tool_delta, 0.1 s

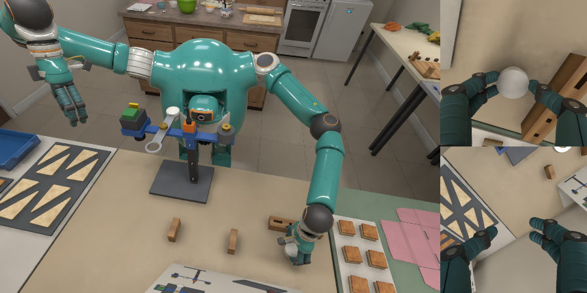R -371 377 451, 2 98 -21, 76 -15 -64, 46, tips 0 -32 146, 12 31 146, -12 31 147. L 274 762 252, 1 100 1, -19 -1 98, 40, tips 0 29 145, 12 -28 147, -12 -28 146. Base. Camera 805, 3 73 68, 100 -4 0

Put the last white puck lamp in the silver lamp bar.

R500500500500500500501t500500500i500499500m500500500 L500500478500500500484t500484495i500513497m500513497
